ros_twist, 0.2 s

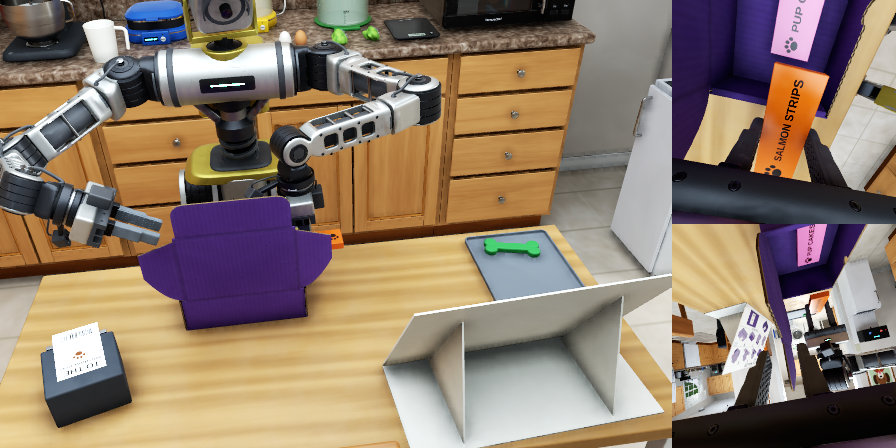R 526 -132 240, -1 88 -47, -100 0 0, 30. L 426 129 116, 0 7 -100, -100 0 0, 47. Base. Camera 1408 75 840, -81 10 -57, 13 99 -3

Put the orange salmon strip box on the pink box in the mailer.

right_twist: {linear: {x: 0.000, y: 0.000, z: 0.000}, angular: {x: 0.00, y: 0.00, z: 0.00}}
right_gripper: {position: 0.030}
left_twist: {linear: {x: 0.008, y: -0.231, z: -0.001}, angular: {x: 0.00, y: 0.00, z: 0.00}}
left_gripper: {position: 0.044}
cmd_vel: {linear: {x: 0.000, y: 0.000}, angular: {z: 0.00}}
